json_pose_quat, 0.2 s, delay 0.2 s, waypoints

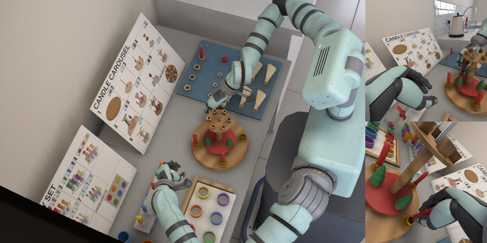R 402 -84 895, 2 2 -100, 71 70 3, 6, tips 13 30 104, 18 49 105, 3 48 106. L 424 198 991, -34 -51 -79, -84 55 1, 16, tips 13 -25 105, 18 -54 105, 3 -53 105. Base. Camera 105 699 2453, 23 -41 -89, -93 -35 -8
{"right": {"position": [0.402, -0.084, 0.895], "rotation": [0.006, 0.387, 0.922, 0.014], "gripper": 0.006, "thumb": [0.013, 0.030, 0.104], "index": [0.018, 0.049, 0.105], "middle": [0.003, 0.048, 0.106]}, "left": {"position": [0.424, 0.198, 0.991], "rotation": [0.286, 0.452, -0.831, 0.152], "gripper": 0.016, "thumb": [0.013, -0.025, 0.105], "index": [0.018, -0.054, 0.105], "middle": [0.003, -0.053, 0.105]}, "base": [0.000, 0.000, 0.000]}

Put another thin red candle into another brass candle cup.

{"right": {"position": [0.401, -0.084, 0.889], "rotation": [0.007, 0.385, 0.923, 0.015], "gripper": 0.000, "thumb": [0.013, 0.040, 0.101], "index": [0.017, 0.043, 0.103], "middle": [0.004, 0.045, 0.104]}, "left": {"rotation": [0.287, 0.455, -0.829, 0.152], "gripper": 0.017, "index": [0.018, -0.053, 0.106]}, "base": [0.000, 0.000, 0.001]}
